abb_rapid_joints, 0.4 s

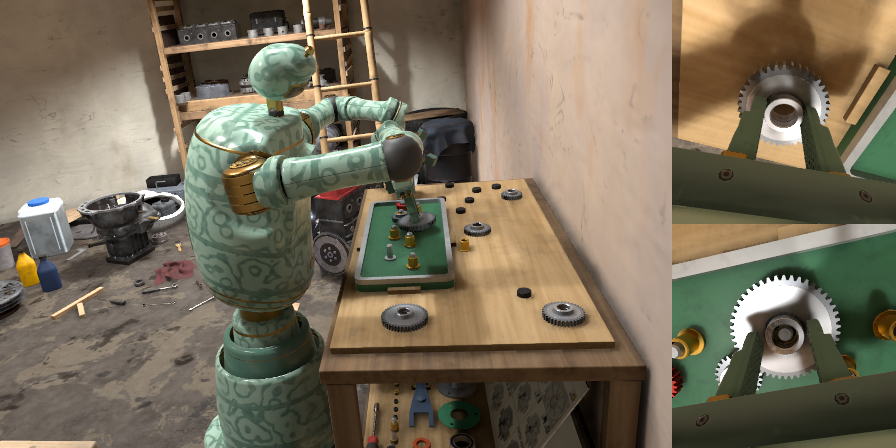R joints 111 5 -95 108 -130 104 -111, 432 48 76, 23 1 -97, 3 -100 0, 42. L joints 108 84 -92 132 128 -111 90, 382 351 74, 0 0 -100, 10 -100 0, 33. Torso joints 214. Base. Camera 471 -1356 617, -16 92 -36, 99 13 -11
T_ROB_R: MoveAbsJ [111.3,5.0,-95.2,108.1,-130.2,103.9,-110.6], vmax, fine, tool0;
T_ROB_R: g_MoveTo 41.7;
T_ROB_L: MoveAbsJ [108.4,83.5,-92.2,132.3,127.9,-111.1,90.4], vmax, fine, tool0;
T_ROB_L: g_MoveTo 32.9;
Set_torso [213.7];
Set_base [0.0,0.0,0.0];

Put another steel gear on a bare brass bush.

T_ROB_R: MoveAbsJ [110.9,4.9,-95.5,108.1,-130.3,103.8,-110.5], vmax, fine, tool0;
T_ROB_R: g_MoveTo 41.2;
T_ROB_L: MoveAbsJ [111.3,83.2,-90.0,131.8,134.1,-116.2,93.1], vmax, fine, tool0;
T_ROB_L: g_MoveTo 22.8;
